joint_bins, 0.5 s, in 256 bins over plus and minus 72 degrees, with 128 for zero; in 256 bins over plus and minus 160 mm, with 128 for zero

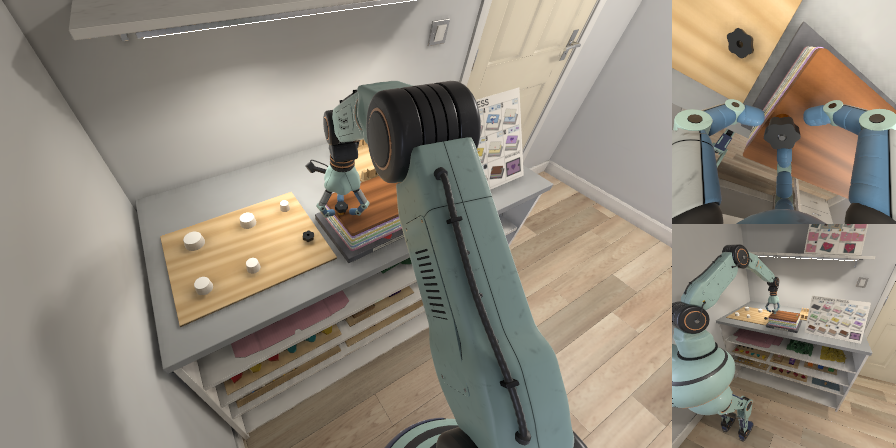R joints 12 44 74 1 57 71, 591 -123 965, 0 0 -100, 12 -99 0, 46, tips 0 -31 132, 27 15 132, -27 16 132. Torso joints 308. Base. Head -27 46. Camera 41 174 1561, 62 -31 -72, -45 -89 0

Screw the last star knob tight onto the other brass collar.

128 124 126 128 133 126 83 128 128 128 128 128 128 128 128 128 128 128 128 128 128 128
